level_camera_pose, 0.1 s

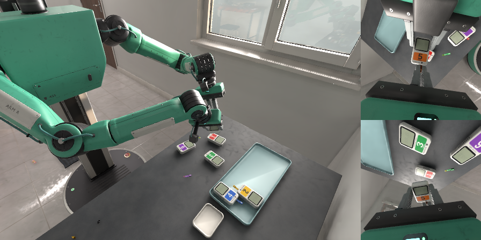R 125 487 552, 45 80 39, -88 33 33, 44. L 136 469 623, 27 92 -27, -88 35 33, 5. Camera 589, -1 63 78, 100 2 0
R531622388545580539412533533044 L534617406527592473412535533005

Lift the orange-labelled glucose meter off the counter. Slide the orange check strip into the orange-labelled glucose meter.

R531622389545580540412533533030 L534617405526592472412535533020
